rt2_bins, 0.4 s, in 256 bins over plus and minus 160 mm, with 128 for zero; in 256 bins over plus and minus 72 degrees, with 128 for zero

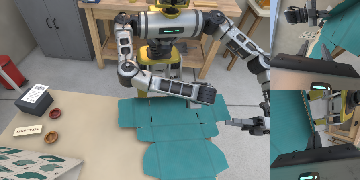R 334 53 97, -63 1 -78, -78 0 63, 2. L 487 212 96, -16 -99 6, -36 0 -93, 44. Base. Camera 785 -211 681, -65 4 -76, 6 100 -1

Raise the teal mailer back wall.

0 113 125 187 128 91 128 254 128 128 128 128 128 128 154 128 128 128
